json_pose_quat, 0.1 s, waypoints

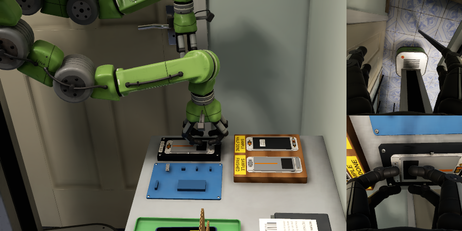R 541 -169 35, 4 17 -98, -98 20 0, 13, tips 18 -14 131, 18 15 131, -18 14 130, -18 -14 131. L 529 115 167, 0 0 -100, 0 -100 0, 126, tips 18 74 147, 18 -74 147, -18 -74 147, -18 74 147. Camera 406 -1282 780, 4 86 -51, 99 -9 -8
{"right": {"position": [0.541, -0.169, 0.035], "rotation": [0.069, -0.632, 0.770, 0.054], "gripper": 0.013, "thumb": [0.018, -0.014, 0.131], "index": [0.018, 0.015, 0.131], "middle": [-0.018, 0.014, 0.130], "ring": [-0.018, -0.014, 0.131]}, "left": {"position": [0.529, 0.115, 0.167], "rotation": [0.000, -1.000, 0.000, 0.001], "gripper": 0.126, "thumb": [0.018, 0.074, 0.147], "index": [0.018, -0.074, 0.147], "middle": [-0.018, -0.074, 0.147], "ring": [-0.018, 0.074, 0.147]}}

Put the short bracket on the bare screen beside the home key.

{"right": {"position": [0.476, -0.203, 0.036], "rotation": [0.068, -0.629, 0.773, 0.055], "gripper": 0.014, "thumb": [0.018, -0.015, 0.131], "middle": [-0.018, 0.013, 0.130], "ring": [-0.018, -0.013, 0.130]}, "left": {"position": [0.529, 0.115, 0.168], "rotation": [0.000, -1.000, 0.000, 0.000]}}
